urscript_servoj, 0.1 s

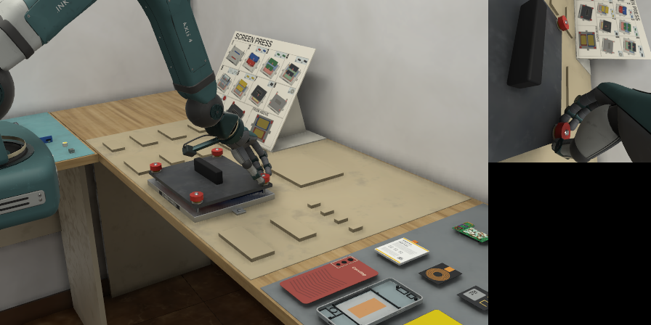R joints -12 49 112 -28 -42, 626 109 56, 35 -34 -87, 71 70 2, 23, tips 16 27 124, 24 66 125, 6 66 125. Torso joints 689. Base. Camera -45 -924 568, 48 80 -36, 85 -53 -3
servoj([-0.2101, 0.8497, 1.9589, -0.4807, -0.7359])
rq_move(193)
set_thumb([0.016, 0.027, 0.124])
set_index([0.024, 0.066, 0.125])
set_middle([0.006, 0.066, 0.125])
set_torso([0.689])
set_base([0.000, 0.000, 0.0000])

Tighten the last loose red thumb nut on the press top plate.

servoj([-0.1849, 0.8436, 1.8886, -0.2959, -0.3956])
rq_move(242)
set_thumb([0.018, 0.059, 0.111])
set_index([0.022, 0.050, 0.120])
set_middle([0.005, 0.052, 0.119])
